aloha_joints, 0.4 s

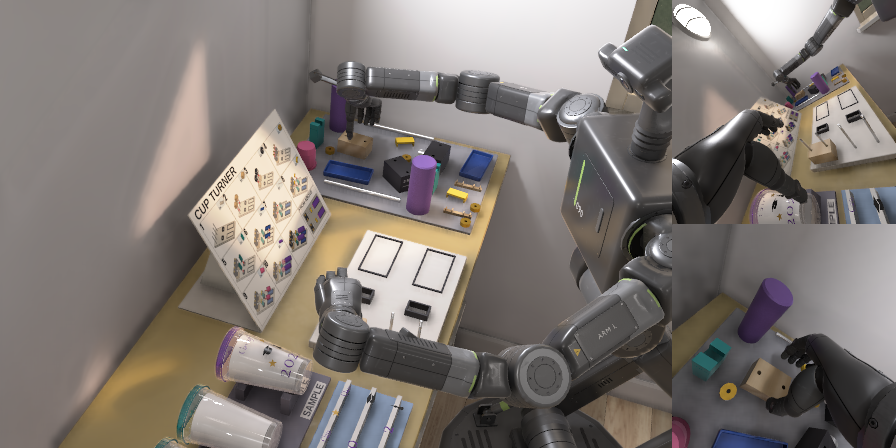R joints 59 61 -47 65 35 -109 110, 441 -637 884, 0 -1 -100, -50 -87 0, 66, tips 15 7 124, 21 87 126, 4 88 125, -12 88 122, -27 86 110. L joints 76 30 -42 49 116 -97 -77, 570 178 1025, -3 -45 -89, 11 89 -45, 96, tips 15 12 123, 21 -106 124, 4 -106 125, -13 -107 122, -28 -104 102. Torso joints 274. Base. Camera 740 1152 2029, -11 -77 -63, -99 10 6
[1.321, 0.525, -0.739, 0.854, 2.028, -1.687, -1.336, 1.00, 0.015, 0.012, 0.123, 0.021, -0.106, 0.124, 0.004, -0.106, 0.125, -0.013, -0.107, 0.122, -0.028, -0.104, 0.102, 1.030, 1.060, -0.823, 1.126, 0.618, -1.898, 1.923, 0.69, 0.015, 0.007, 0.124, 0.021, 0.087, 0.126, 0.004, 0.088, 0.125, -0.012, 0.088, 0.122, -0.027, 0.086, 0.110, 0.274, 0.000, 0.000, 0.000]

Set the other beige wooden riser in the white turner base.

[1.321, 0.524, -0.739, 0.853, 2.027, -1.687, -1.336, 1.00, 0.015, 0.012, 0.123, 0.021, -0.106, 0.124, 0.004, -0.106, 0.125, -0.013, -0.107, 0.122, -0.028, -0.104, 0.102, 1.009, 1.040, -0.826, 1.085, 0.616, -1.862, 1.920, 0.69, 0.015, 0.006, 0.124, 0.021, 0.088, 0.126, 0.004, 0.088, 0.125, -0.012, 0.089, 0.122, -0.028, 0.090, 0.109, 0.274, 0.000, 0.000, 0.000]
